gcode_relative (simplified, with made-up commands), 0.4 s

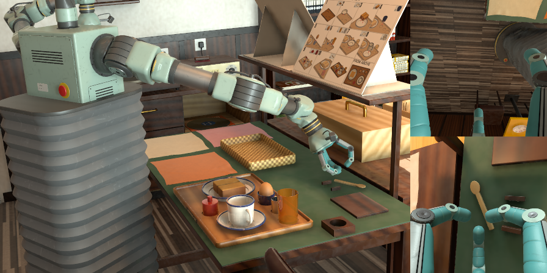R 475 -692 45, 12 -57 -81, -41 71 -57, 24, tips 0 -21 132, 16 10 132, -17 10 132. L 392 343 389, 0 0 -100, 0 -100 0, 142, tips 0 82 147, 71 -41 147, -71 -41 147. Base. Camera -1070 -1406 702, 74 60 -30, 62 -78 -6

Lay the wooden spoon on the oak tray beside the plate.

T1 G91 G1 X0.6 Y0.4 Z-5.3 A1.8 B-3.1 C-7.3 S25.4
